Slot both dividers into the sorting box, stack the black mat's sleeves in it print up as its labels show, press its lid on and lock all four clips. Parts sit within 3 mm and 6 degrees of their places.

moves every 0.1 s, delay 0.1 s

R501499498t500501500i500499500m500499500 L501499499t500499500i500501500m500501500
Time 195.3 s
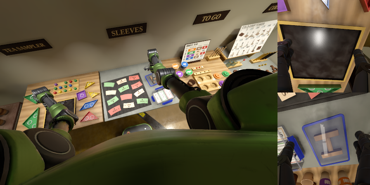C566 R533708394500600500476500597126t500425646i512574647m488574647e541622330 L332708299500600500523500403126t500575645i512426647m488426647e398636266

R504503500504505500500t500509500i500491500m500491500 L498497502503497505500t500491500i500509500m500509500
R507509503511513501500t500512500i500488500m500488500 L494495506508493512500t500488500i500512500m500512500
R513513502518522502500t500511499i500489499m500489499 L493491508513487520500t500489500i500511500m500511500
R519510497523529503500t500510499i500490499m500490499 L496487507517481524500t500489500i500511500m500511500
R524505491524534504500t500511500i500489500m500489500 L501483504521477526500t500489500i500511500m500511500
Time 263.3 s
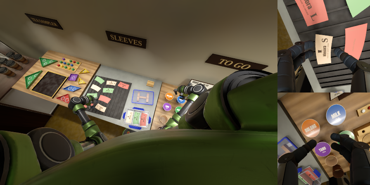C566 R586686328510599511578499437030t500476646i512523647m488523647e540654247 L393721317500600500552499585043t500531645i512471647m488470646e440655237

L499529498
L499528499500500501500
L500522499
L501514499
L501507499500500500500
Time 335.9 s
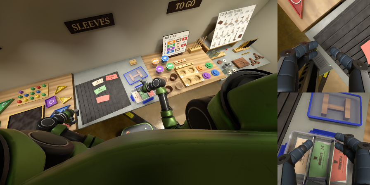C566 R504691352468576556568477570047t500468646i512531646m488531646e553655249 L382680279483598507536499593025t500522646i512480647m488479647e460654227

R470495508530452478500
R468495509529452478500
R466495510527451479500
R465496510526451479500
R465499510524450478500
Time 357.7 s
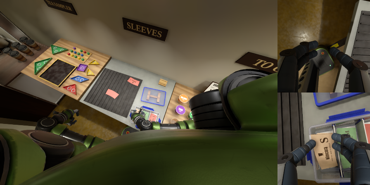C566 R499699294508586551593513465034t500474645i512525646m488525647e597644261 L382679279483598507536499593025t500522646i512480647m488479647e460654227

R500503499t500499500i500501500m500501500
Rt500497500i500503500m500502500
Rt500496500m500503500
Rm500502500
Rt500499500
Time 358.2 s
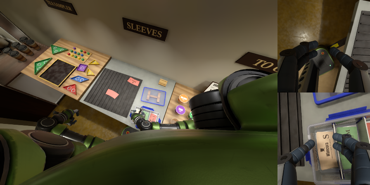C566 R499700294507586551593513465040t500471645i512527646m488528647e596644261 L382679279483598507536499593025t500522646i512480647m488479647e460654228

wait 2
R501494500 L500501513500500499500t500508500i500492500m500492500
R501487500 L500502528500501497500t500513500i500487500m500487500
R500478500 L502503548500501495500
R501474500499502500500 L504503561500501494500
R507480501494513505500 L507504572500501493500
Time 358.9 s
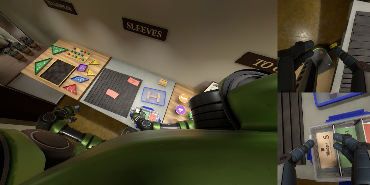C566 R499696294507586551593513465040t500471645i512528646m488528647e597643261 L382680287486599507537499593046t500533646i512470647m488469647e454655229

R516490503489527511500 L510505576500500493500
R522498504484541517500 L512506578500499493500
R525500505482549521500 L513507578500498494500
R524498505483553523500 L513508578500496495500
R522497505485555524500 L514510578500495495500
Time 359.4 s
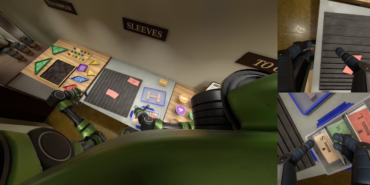C566 R506692295509595531566518427040t500471645i512528646m488528647e598643254 L386683320496600505536496593051t500535646i512467647m488467647e437655241

R519496506488556525500 L514512578500493496500
R518496508490557525500 L513513577500492497500
R517496511492557525500 L512515577499491498500
R518496513494558524500 L512517576499490499500
R519496515496558524500 L512519573499489500500
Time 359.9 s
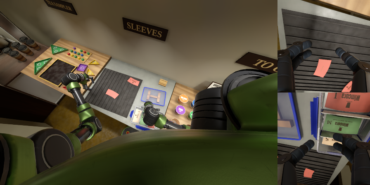C566 R514690298487598511481509402040t500471645i512528646m488528647e597641240 L392689355502600503526496597051t500535646i512467647m488467647e428650262

R520496517498558523500 L511520568499489501500
R522497519500559522500 L510518557499490502500
R523497520501559521500 L508514543499492502500
R525496522503559521500 L505508524
R526496523504559521500 L502503510
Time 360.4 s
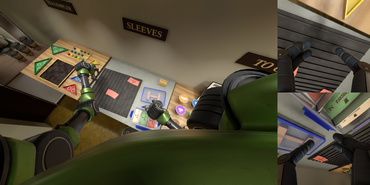C566 R523689306469591529412485455040t500471645i512528646m488528647e591640227 L397697384501600500511500599051t500535646i512467647m488467647e424638285

R528496524506560520500
R529496525506560519500
R530496526507559519500
R531496528508559520500
R532495529509559520500
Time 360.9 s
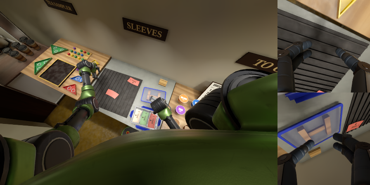C566 R535687318484579560419455537040t500471645i512528646m488528647e577643220 L397698387500600500509500600051t500535646i512467647m488467647e424636288

R533493530509559520500
R533492530510559521500
R534491531510558522500
R536489530510558523500
R538487529510557524500
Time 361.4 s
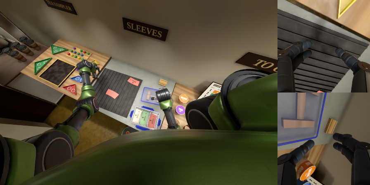C566 R551684332521570568494431572040t500471645i512528646m488528647e561648225 L397698386500600500509500600051t500535646i512467647m488467647e424636287

R541487525510557525500
R543487520509556526500
R545490509508556528500
R545494498506555529500
R541499485505555530500
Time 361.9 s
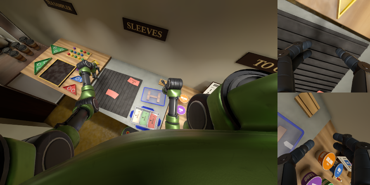C566 R569679342545576547572438532040t500471645i512528646m488528647e549654240 L397698386500600500509500600051t500535646i512467647m488467647e425636287

R536501477503554532500
R528502471503552533500
R522501470503548532500
R514500473503540528500
R509498479503531523500
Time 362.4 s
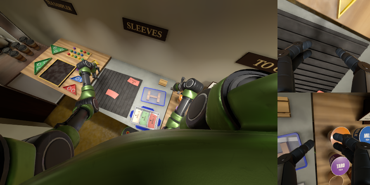C566 R584680333528594518589481458040t500471645i512528646m488528647e543654245 L397698386500600500509500600051t500535646i512467647m488467647e424636287

R504498487502519514500
hold
hold
hold
R500500499500500500500 B500500499
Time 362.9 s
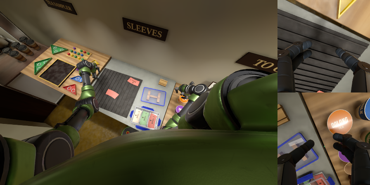C566 R586679327512598515575501434040t500471645i512528646m488528647e539654246 L397698386500600500509500600051t500535646i512467647m488467647e424636287

B496501492
B490504479
R501499498 B483508465
B477510452
B472512441
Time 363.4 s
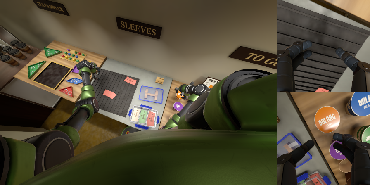C566 R586680326512598514575500434040t500471645i512528646m488528647e539654246 L397698385500600500509500600051t500535646i512467647m488467647e424636285

B469514432
B467516427
B466516426
B467516428
B469515433
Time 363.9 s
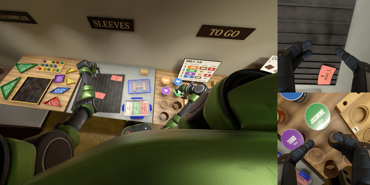C566 R586679327512598515575501434040t500471645i512528646m488528647e539654249 L397698386500600500509500600051t500535646i512467647m488467647e423636287

B473513441
B478510452
B484507465
B491504479
hold
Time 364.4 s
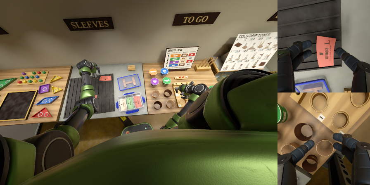C566 R586679328512598515575501434040t500471645i512528646m488528647e539654248 L397698387500600500509500600051t500535646i512467647m488467647e424636289

hold
hold
hold
hold
hold
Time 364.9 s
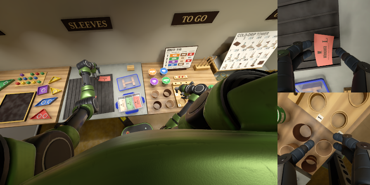C566 R586680327512598515575500434040t500471645i512528646m488528647e539654245 L397698386500600500509500600051t500535646i512467647m488467647e424636287

hold
hold
hold
hold
hold
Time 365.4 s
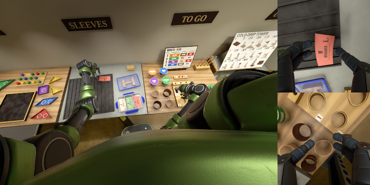C566 R586679327512598515575501434040t500471645i512528646m488528647e539654246 L397698386500600500509500600051t500535646i512467647m488467647e424636287

hold
hold
hold
L500511499
L500522499
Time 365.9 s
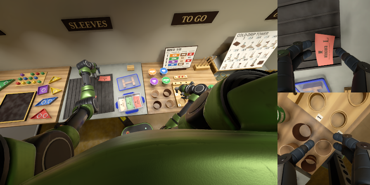C566 R586679327512598515575501434040t500471645i512528646m488528647e539654246 L397699386500600500509500600051t500535646i512467647m488467647e424636287

L500530499
L500528499
L500522499
L500514498
L500506499
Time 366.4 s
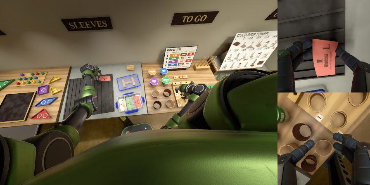C566 R586679327512598515575501434040t500471645i512528646m488528647e539654246 L397710386500600500510500600051t500535646i512467647m488467647e424635289

hold
hold
Lt500495500i500505500m500504500
Lt500492500i500507500m500507500
Lt500496499i500503499m500504499
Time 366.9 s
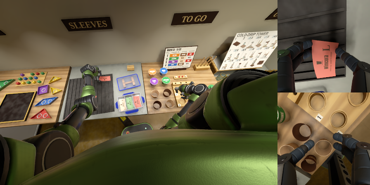C566 R586679328512598515575501434040t500471645i512528646m488528647e539654246 L397711387500600500509500600048t500533646i512469647m488467647e423634290

Lt500495499i500504499m500505499
Lt500496499m500503499
Lm500503500
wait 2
L500497499
L500494499
L500488499
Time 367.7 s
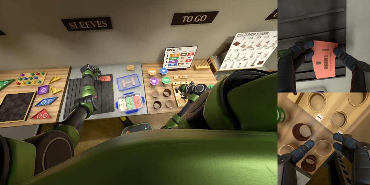C566 R586679327512598515575501434040t500471645i512528646m488528647e539654246 L397710386500600500509500600041t500529645i512471646m488471646e424634289

L503483498
L515480493501504501500
L530480487502510503500
L546479479502515504500
L555478472502517505500
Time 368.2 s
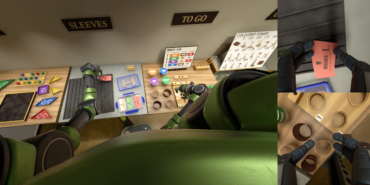C566 R586679327512598515575501434040t500471645i512528646m488528647e540654246 L404703384498600502516498599041t500529645i512471646m488471646e427638284

L560478467502518505500
L561480464502519505500
L561481464502520505500
L561482464502520505500
L561483464502521505500
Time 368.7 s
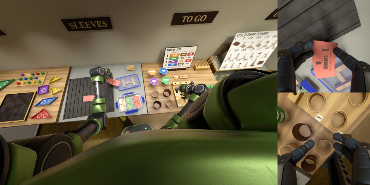C566 R586679328512598515575501434040t500471645i512528646m488528647e539654246 L430694370491599507544498590041t500529645i512471646m488471646e438649267

L561484463502521506500
L562486463503522506500
L562487463503523506500
L562488462504525507500
L562488462505526507500
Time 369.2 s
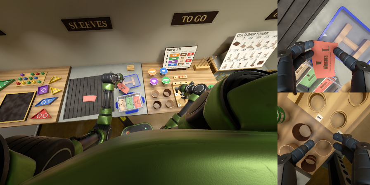C566 R586679328512598515575501434040t500471645i512528646m488528647e539654246 L460687353484597517574500567041t500529645i512471646m488471646e445654248

L562490462507527508500
L562491463508528509500
L559495462508529509500
L553499462508528509500
L542503466506524508500
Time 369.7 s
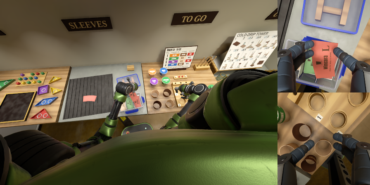C566 R586679328512598515575501434040t500471645i512528646m488528647e539654246 L484683338481592534594506534041t500529645i512471646m488471646e445655239

L530504472505518507500
L517503483503511504500
hold
hold
hold
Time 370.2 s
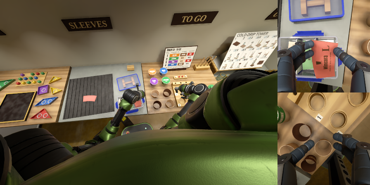C566 R586679328512598515575501434040t500471645i512528646m488528647e539654247 L495685330482588543598513514041t500529645i512471646m488471646e443655233

hold
L500499499
L500500499
L501505499
L501513498
L500522498
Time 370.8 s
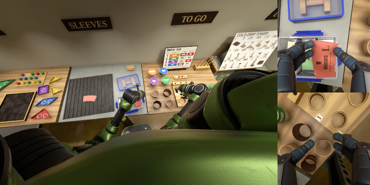C566 R586679328512598515575501434040t500471645i512528646m488528647e539654246 L495686330482589543598513514041t500529645i512471646m488471646e443655233

L500528498
L500528499
L500525499
L500519499
L499513499
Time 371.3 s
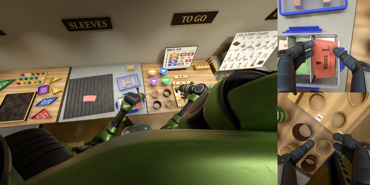C566 R586679328512598515575501434040t500471645i512528646m488528647e539654246 L495697330482588543598513514041t500529645i512471646m488471646e442655231

L499507499t500498500i500502500m500501500
Lt500501500i500499500m500499500
Lt500504500i500497500m500497500
hold
hold
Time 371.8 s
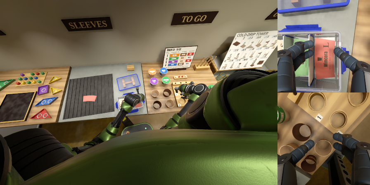C566 R586679328512598515575501434040t500471645i512528646m488528647e539654246 L495700330482588543598513514044t500531645i512470647m488470647e441655231

hold
hold
L500494499
L500487499
L500477499
L497472499t500502500i500498500m500498500
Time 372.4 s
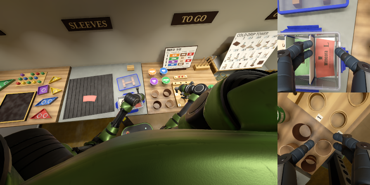C566 R586679328512598515575501434040t500471645i512528646m488528647e539654246 L495697330482589543598513514047t500533645i512468647m488468647e441655231

L482477501498494498500
L464486504495486496500t500501500
L444494505492479494500
L432496505491474493500
L425497504492472493500
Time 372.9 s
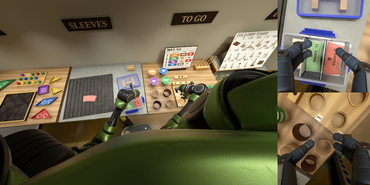C566 R586680328512598515575501434040t500471645i512528646m488528647e539654246 L482690331481592534595509530050t500534645i512467646m488467646e441655230

L423497502493471493500
L423499501494470494500
L423500501494470495500
L423502501495470495500
L423503501496471495500
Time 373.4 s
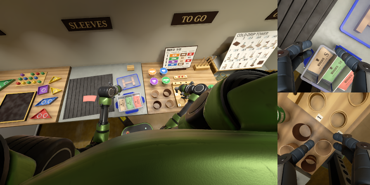C566 R586679328512598515575501434040t500471645i512528646m488528647e539654247 L448690332481597515573504568050t500534645i512467646m488467646e443655228

L423504500497471496500
L422505500498472496500
L422506499499472496500
L422507499499473495500
L423508498500473494500
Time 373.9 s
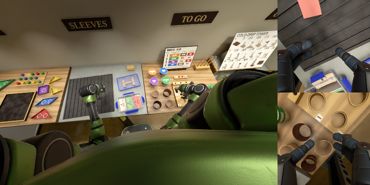C566 R586679328512598515575501434040t500471645i512528646m488528647e539654246 L413692332486599503538503593050t500534645i512467646m488467646e444655233

L423509498500473494500
L425510496500474494500
L430511496501476493500
L441510495501480494500
L455507495501485495500
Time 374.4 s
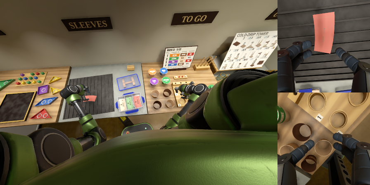C566 R586679328512598515575501434040t500471645i512528646m488528647e539654246 L381696330497600500499500600050t500534645i512467646m488467646e436655244

L474503496501491497500
L489501498
L498500499
L501499499500500501500
hold
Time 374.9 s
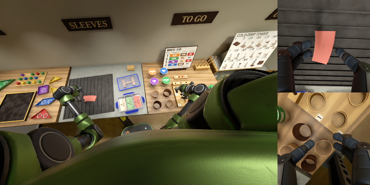C566 R586679328512598515575501434040t500471645i512528646m488528647e539654246 L372698329501600500489500599050t500534645i512467646m488467646e431654248

L501501499
L500511500
L500522499
L501529499
L501530499
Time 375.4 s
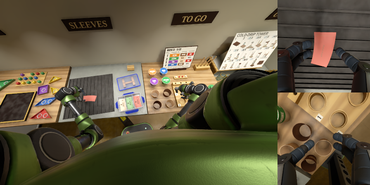C566 R586679328512598515575501434040t500471645i512528646m488528647e539654246 L372703329500600500489500599050t500534645i512467646m488467646e431654248

L501523499
L500514499
L500506499
hold
hold
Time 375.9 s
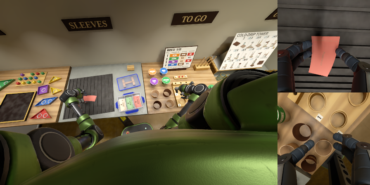C566 R586679328512598515575501434040t500471645i512528646m488528647e539654246 L372711329500600500489500599050t500534645i512467646m488467646e431654247

Lt500496500i500504500m500504500
Lt500489500i500511500m500511500
Lt500497500i500502500m500502500
Lt500496499i500504499m500504499
Lt500496499
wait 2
R488497501502497506500t500495500i500505500m500505500 L501497499
R475494503505494512500 L501494499
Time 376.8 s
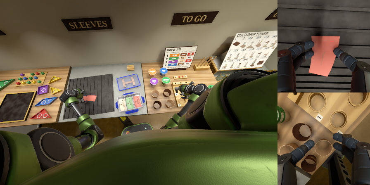C566 R586679328512598515575501434040t500471645i512528646m488528647e539654246 L372711329500600500489500599041t500530645i512471646m488471646e431654247

R457490506508489520500 L500488499
R444487507509485526500 L503483499501501499500
R434485507510481530500 L516478499505506493500
R429485506510478532500 L532475498509513485500
R427486504510476534500 L548471497514520479500
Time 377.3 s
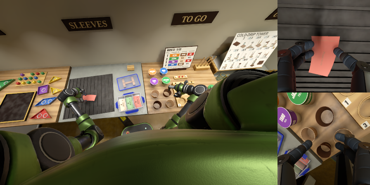C566 R566675331480595524581530449049t500466645i512532646m488533647e539654245 L374706329503600502491498600041t500530645i512471646m488471646e432654247

R426487502509474535500 L559466496518526477500
R426488500508473536500 L565465495521529478500
R426488499508472537500 L568465495523530479500
R425488497506472539500 L570468494524530480500
R425489496504472541500 L571470495525530481500
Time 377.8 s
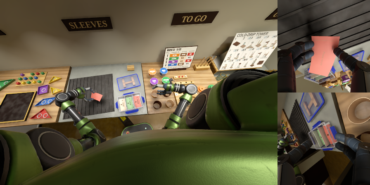C566 R532669332428567516566574486050t500466645i512533646m488533647e543654245 L400692329537591520523470593041t500530645i512471646m488471646e436655241

R426489495500474542500 L572472494526529481500
R430491495497477540500 L572473494527528481500
R440493496494483534500 L573474493528525480500
R454495497493488526500 L573475493528523478500
R472497498495494515500 L573475492528520476500
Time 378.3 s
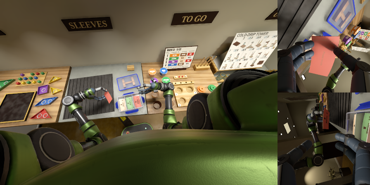C566 R499663329402514483514599501050t500466645i512533646m488533647e551655254 L432678327570566528543430557041t500530645i512471646m488471646e442655236

R488499498498497507500 L572475491528518474500
L570476490526514472500
R500500499 L566477490524511472500
L555481490519507474500
L542486492513504478500
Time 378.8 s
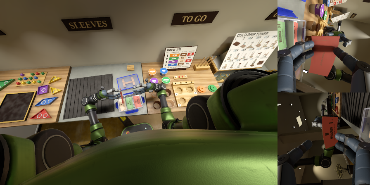C566 R492662329403499477500600497050t500466645i512533646m488533647e551655258 L464667323594522525520403513041t500530645i512471646m488471646e445655231

L524492494507502486500
L511496497503501493500
hold
hold
hold
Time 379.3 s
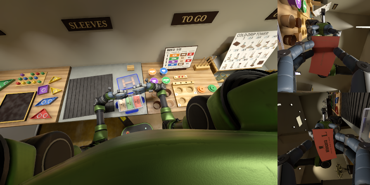C566 R492663329403499477500600497050t500466645i512533646m488533647e551655258 L475662321597500523500400500041t500530645i512471646m488471646e445655229

R489498496
R479498493499501499500
R475498492
R479499493
R485499495
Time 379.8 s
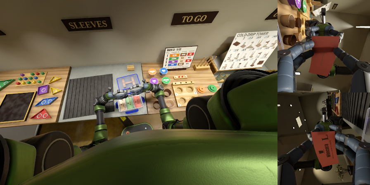C566 R485662327403500478501600496050t500466645i512533646m488533647e551655257 L475662321597500523500400500041t500530645i512471646m488471646e445655229

R490499497
R495499498
hold
hold
Rt500504500i500496500m500496500
R500500499t500508500i500494500m500493500
